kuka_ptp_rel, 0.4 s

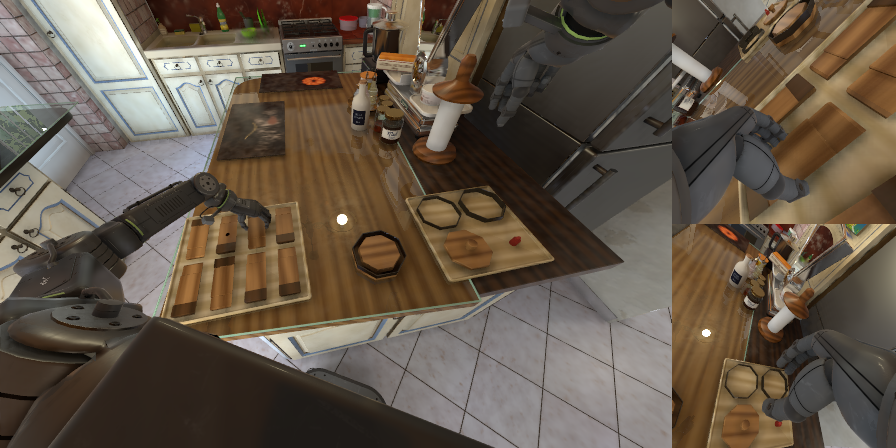R joints 138 32 -118 96 98 -68 60, 557 -115 434, 0 0 -100, 100 0 0, 39, tips 13 13 104, 20 66 105, 5 65 105, -8 34 56, -18 32 50. L joints 24 63 -36 74 105 -61 -74, 475 410 18, 0 0 -100, -49 87 0, 49, tips 13 -7 105, 18 -69 105, 3 -69 105, -10 -71 102, -23 -65 92. Torso joints 868. Base. Head 18 52. Camera 125 24 611, 58 19 -79, 31 -95 0

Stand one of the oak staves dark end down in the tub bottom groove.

R: PTP_REL {A1 -2.12, A2 0.32, A3 -0.21, A4 16.46, A5 -15.33, A6 11.34, A7 14.99}
R: GRIP(27.6)
R: SET_thumb({thumb_x -0.1, thumb_y 6.5, thumb_z 0.0})
R: SET_index({index_x 0.0, index_y -7.0, index_z 0.0})
R: SET_middle({middle_x 0.0, middle_y -6.0, middle_z 0.0})
L: PTP_REL {A1 2.82, A2 1.68, A3 0.36, A4 3.30, A5 1.80, A6 -5.08, A7 8.52}
L: GRIP(34.8)
